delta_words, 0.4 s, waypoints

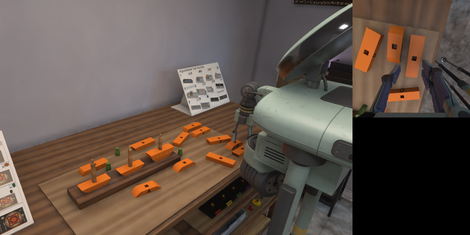R 337 577 1061, -1 100 -1, 81 0 -59, 51. Base. Camera 654, 2 41 91, 100 -6 0

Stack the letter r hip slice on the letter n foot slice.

R right 17 down 9 away 5 cw 8 tipright 1
